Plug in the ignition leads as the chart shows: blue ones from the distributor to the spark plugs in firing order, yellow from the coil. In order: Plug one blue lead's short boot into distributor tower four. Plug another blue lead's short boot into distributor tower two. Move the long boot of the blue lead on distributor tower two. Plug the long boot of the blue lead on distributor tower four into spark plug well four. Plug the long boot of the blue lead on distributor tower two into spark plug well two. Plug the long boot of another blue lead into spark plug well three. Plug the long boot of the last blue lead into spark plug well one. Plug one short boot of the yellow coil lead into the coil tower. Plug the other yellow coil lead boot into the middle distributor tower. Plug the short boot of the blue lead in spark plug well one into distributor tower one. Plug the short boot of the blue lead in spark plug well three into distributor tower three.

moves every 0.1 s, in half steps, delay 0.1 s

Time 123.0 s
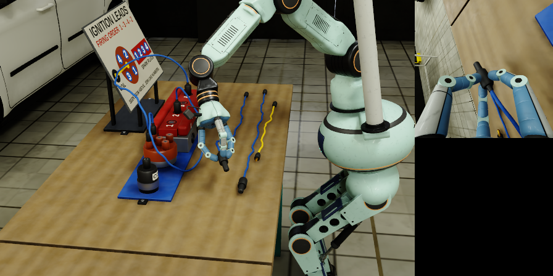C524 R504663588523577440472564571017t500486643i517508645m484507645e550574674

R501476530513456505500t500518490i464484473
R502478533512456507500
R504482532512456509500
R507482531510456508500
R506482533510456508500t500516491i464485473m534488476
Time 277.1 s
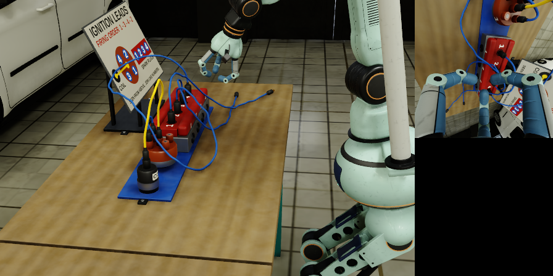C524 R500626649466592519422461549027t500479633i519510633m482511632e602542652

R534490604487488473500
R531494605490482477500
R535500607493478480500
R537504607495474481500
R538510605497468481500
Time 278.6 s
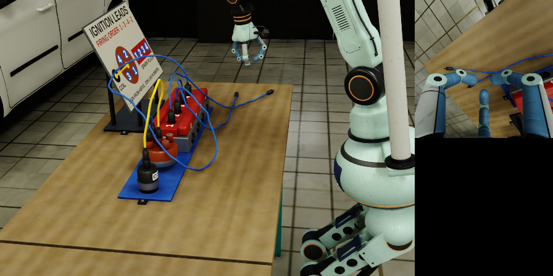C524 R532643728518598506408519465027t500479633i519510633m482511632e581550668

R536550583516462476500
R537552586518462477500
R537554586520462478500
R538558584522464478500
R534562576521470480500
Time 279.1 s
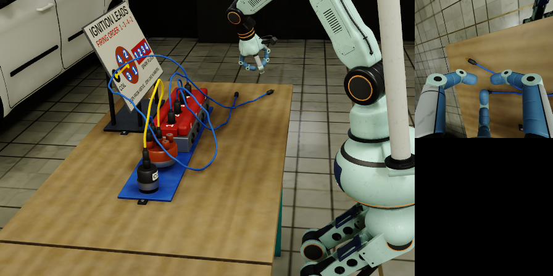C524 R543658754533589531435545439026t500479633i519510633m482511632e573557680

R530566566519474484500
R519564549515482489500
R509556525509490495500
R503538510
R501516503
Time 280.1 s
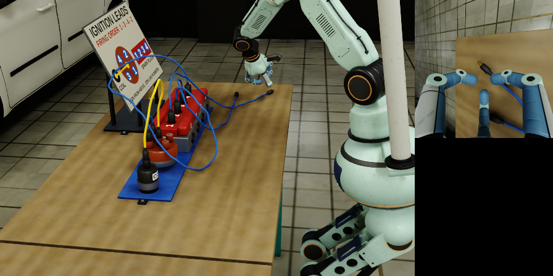C524 R548674765536582544448557436026t500479633i519510633m482511632e568564687

R515534521501506498500
R512540518500508500500
R508540512502506501500
R504534506502504501500
R502526501
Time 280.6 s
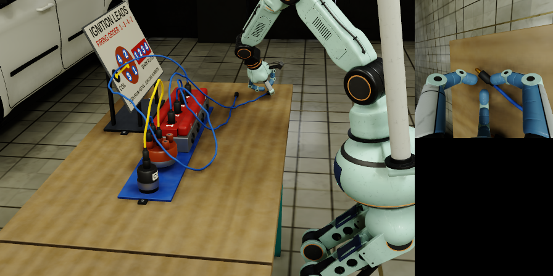C524 R552683769539582543445558440027t500479633i519510633m482511632e565570693

R502520501
hold
R500504500
hold
hold
Ri500502501m500501501
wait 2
Rt500505500i496499501m504498501
Rm504498500
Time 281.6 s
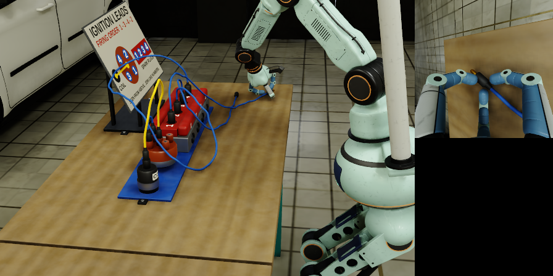C524 R552686769539582542444557440026t500479633i518509632m482510632e564572695

Rt500505500i495499500m505498500
Rt500499500i495498500m505497500
Ri495497500m505498500
Ri498499500m505497500
Rt500501500i498500499m501500499
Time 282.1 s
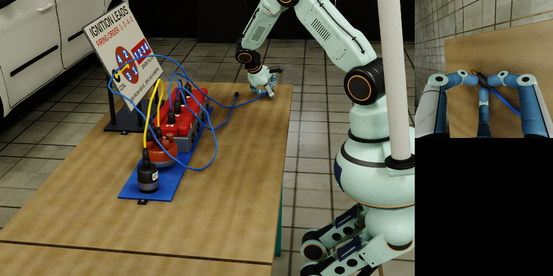C524 R552686769539582543444558440016t500480632i513507633m488507633e563572695

Rt500504498i495498496m504498496
hold
hold
hold
R499498502
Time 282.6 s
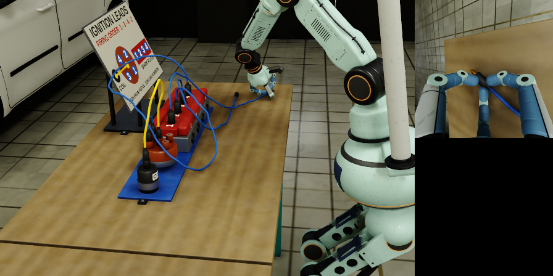C524 R552687769539582542444558440015t500482631i513506633m488506632e563572695

R500482500
R499462497t500501500i494498496m505498497
R491440486t500502499i495498497m505498497
R483424474497502503500i494498497m506497497
R472418457491504505500t500503499i493498496m507497496
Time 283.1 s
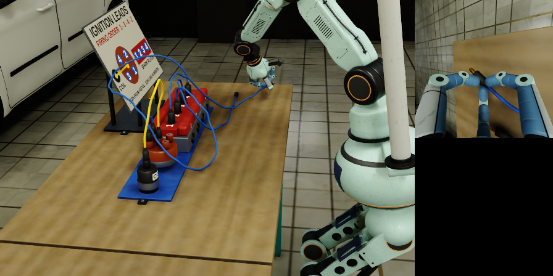C524 R550676767538582542444557440011t500484630i511505631m489505631e566568691

R464418445487506510500i492498496
R457422435486508514500t500503500i492497495m509497495
R456430431485510516500i491497494m509496493
R455436424483512515500t500502499i490497493m510496492
R454440421485514516500t500505498i489495493m511495492
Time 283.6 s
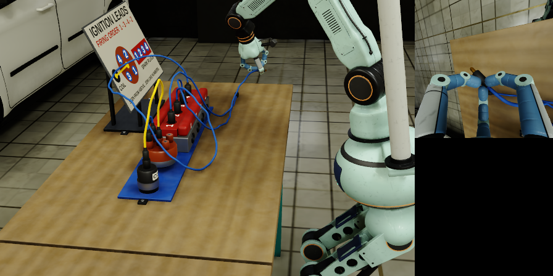C524 R540656751531590531434543439009t500486630i511504632m490505632e573557678

R453444419485518516500i488495492m512495492
R452448416485522516500t500505498i487495492m513494491
R451452414487528516500t500504499i487496491m514495491
R451454414489532517500t500504499i486495490m515495490
R453456412489536517500t500504499i485495489m516495489
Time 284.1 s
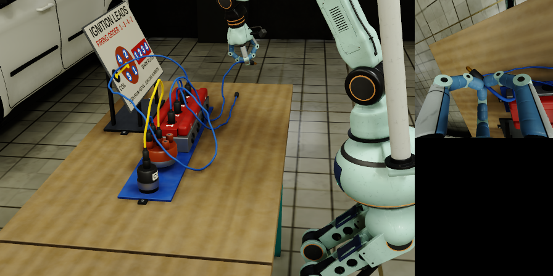C524 R526641727521597515417526450004t500491627i510502632m490502632e578551669

R452456410491538518500t500504499i484494488m517494488
R453462408493538519500t500505499i483494487m517494487
R453468408492538520500t500505498i482494486m518493485
R454474406494538521500i482493486
R452480403496536522500
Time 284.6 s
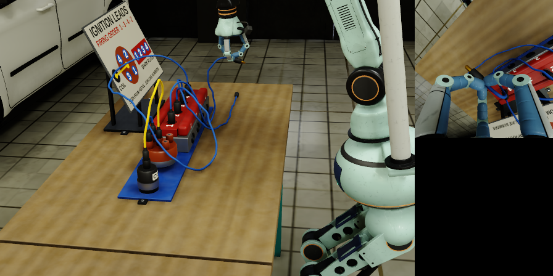C524 R513631702507600504402507481002t500492628i510502633m490502633e583548661

R453488402497534523500
R454494400499536523500
R454500400501538524500
R455508398502538527500
R456514399504538527500
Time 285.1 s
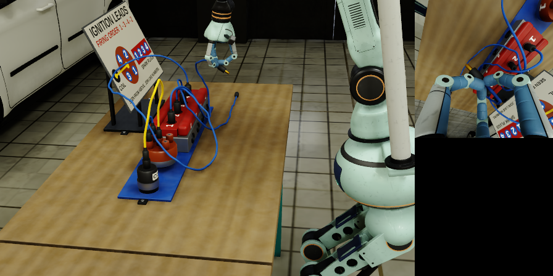C524 R499629672484599507403483518002t500492627i510502633m490501633e591544653

R456518399507536526500
R454520400509530527500
R451522403512522530500
R449522406516512535500
R448520415517502539500
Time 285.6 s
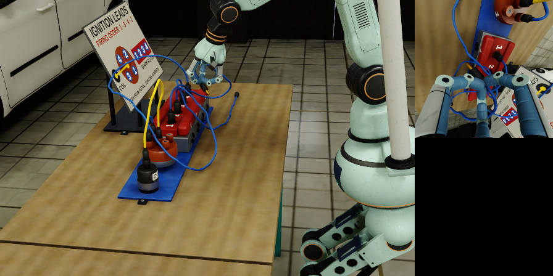C524 R485634646462590524418456537002t500492627i509502633m490501633e588545649

R454518428518494542500
R461516446520490542500
R464516455520486542500
R461518458518484542500
R457520457516486541500
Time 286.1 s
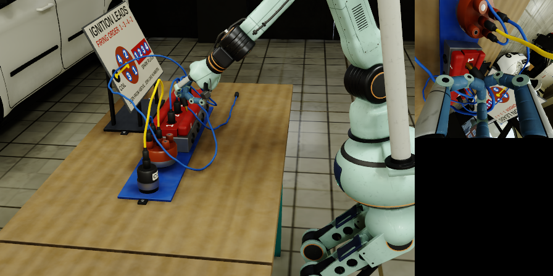C524 R473638631430564532439423520002t500492627i509502633m490501633e581548643

R453526455515486538500
R461534463509490525500
R475536475
R489522489501498503500
Rt500502500i486495490m515496490
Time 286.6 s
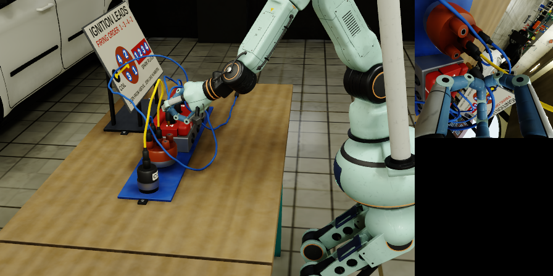C524 R464645623418548531453412510002t500492627i509502633m490501633e570554636

hold
hold
Rt500503500
hold
hold
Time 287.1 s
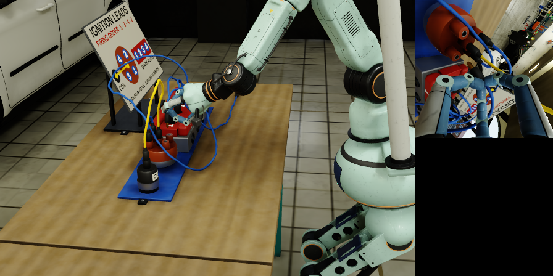C524 R464645623418548531453412510002t500492628i509502634m490501634e570554636

R501510498513500501500
R501520496524500499500
R500526494529500498500
R501522496526500500500
R503512499515500500500
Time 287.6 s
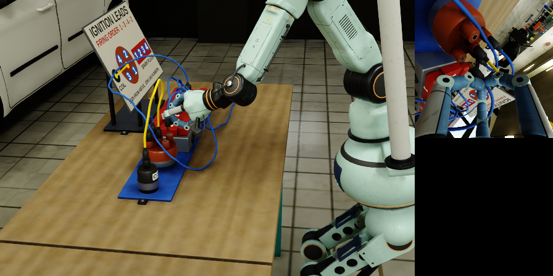C524 R465649623418542538453412495002t500492629i509503634m490501634e566557632

R500504500
hold
R500500500
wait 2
R500504500501500498500
R502508501
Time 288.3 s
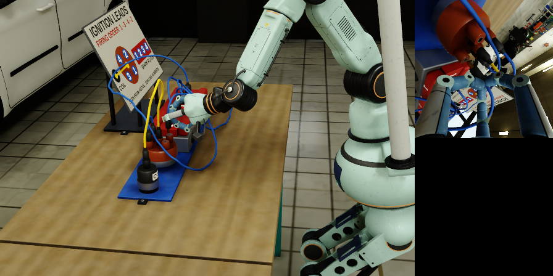C524 R465650623418541540452412492002t500492629i509503634m490501634e564559630

R502510501501500498500
R500510500
hold
R500502500
hold
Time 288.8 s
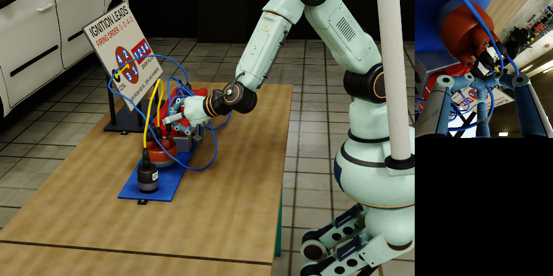C524 R465652623418541540452413492002t500493629i509503634m490501634e563560630

hold
R500506500
R500512500
R500516500t500504499i485494489m517495488
R500518500t500505498i483492487m518494486
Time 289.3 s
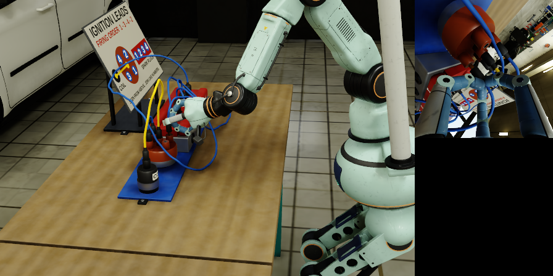C524 R465653623418541540452413492002t500493629i509503634m490501634e562560629

R499516502t500506497i482491485m520493484
R499520502t500506496i481490484m521492483
R500524500
R500524500i481489484
R499518502
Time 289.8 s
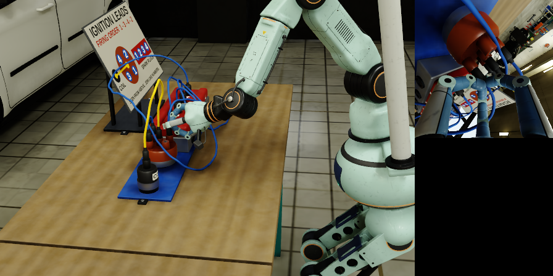C524 R465656623418541540452413492001t500495628i508506634m489502635e560562628

Rt500505497m522491482
R499508502
R499502502
R499494502
R499490502
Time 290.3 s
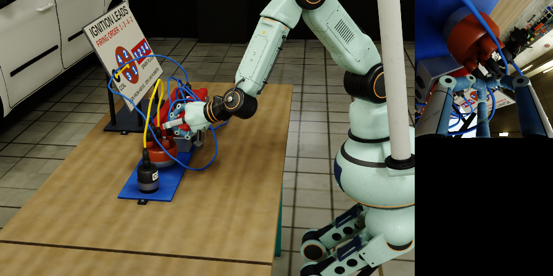C524 R465656623418541540452413492001t500495628i508506634m490502635e561562628

Rt500504498i483490486m520493484
R500494500t500506497i481490484m521494483
Rt500507496i481490483m522494482
hold
R500500500m522494482
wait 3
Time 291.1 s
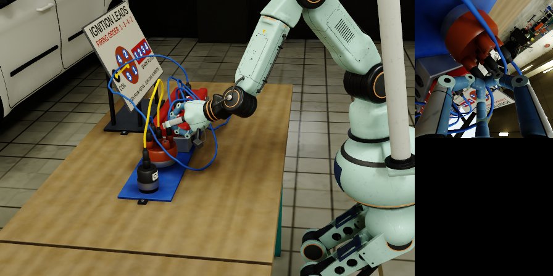C524 R465655623418541540452413491001t500494629i508504634m490499635e561561629

hold
R500498500t500503498i485493487m517496486
Rt500494501i497500494m505503493
R500496500t500487503i508506498m494509497
Rt500486504i510507499m492511498
R502500501t500488504i511507501m490511500
Rt500492503i506504501m492509501
Ri502501500m497503500
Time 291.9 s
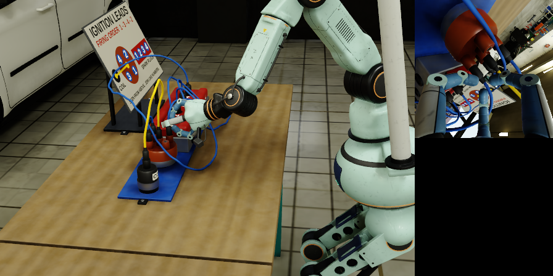C524 R465655623418541540452413491024t500480632i517510632m482510632e562561629

Rt500497501m500500501
Rt500498501m502498500
R500500500t500499501
R511488494t500500501
R527476487t500501500
